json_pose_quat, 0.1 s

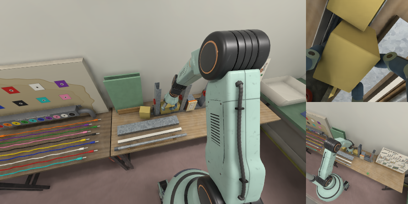R 495 -5 127, 11 16 -98, -99 0 -11, 61, tips 0 -55 146, 26 15 145, -26 16 146. Base. Head -12 50. Camera 45 194 759, 63 -13 -77, -21 -98 0
{"arm": {"position": [0.495, -0.005, 0.127], "rotation": [0.097, -0.706, 0.701, 0.019], "gripper": 0.061, "thumb": [0.000, -0.055, 0.146], "index": [0.026, 0.015, 0.145], "middle": [-0.026, 0.016, 0.146]}, "base": [0.000, 0.000, 0.000], "head": [-0.208, 0.874]}

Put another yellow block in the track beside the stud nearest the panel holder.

{"arm": {"position": [0.514, -0.003, 0.122], "rotation": [0.097, -0.702, 0.706, 0.018], "gripper": 0.046, "thumb": [0.000, -0.043, 0.145], "index": [0.026, 0.008, 0.144], "middle": [-0.024, 0.009, 0.144]}}
